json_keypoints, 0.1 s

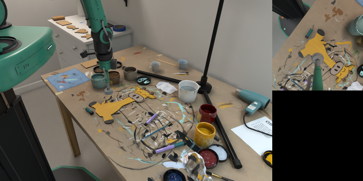R 292 261 99, 1 1 -100, 0 100 1, 40. Camera 495 -462 620, -9 82 -57, 99 10 0
{"arm": {"points": [291.1, 260.6, 219.1, 292.0, 231.5, 98.9, 291.9, 291.5, 99.3]}}

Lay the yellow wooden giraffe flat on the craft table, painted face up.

{"arm": {"points": [281.2, 252.6, 242.8, 281.6, 222.6, 122.8, 281.5, 282.6, 122.8]}}
